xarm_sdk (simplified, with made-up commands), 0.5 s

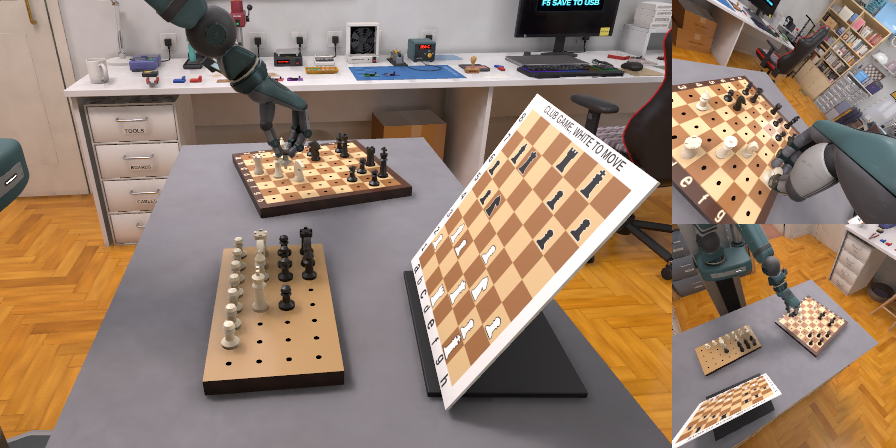R 573 244 956, 0 0 -100, 91 41 0, 6, tips 15 36 124, 24 58 125, 7 56 125. Camera 675 -660 1274, -1 89 -46, 100 1 0
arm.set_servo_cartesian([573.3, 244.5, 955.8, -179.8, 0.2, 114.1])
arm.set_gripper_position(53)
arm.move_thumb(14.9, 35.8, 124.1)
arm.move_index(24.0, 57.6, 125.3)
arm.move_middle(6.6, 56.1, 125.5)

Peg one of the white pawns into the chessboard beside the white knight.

arm.set_servo_cartesian([572.5, 260.3, 914.7, -180.0, 0.0, 115.2])
arm.set_gripper_position(0)
arm.move_thumb(15.2, 40.3, 122.9)
arm.move_index(23.6, 55.6, 124.7)
arm.move_middle(6.5, 54.3, 125.4)
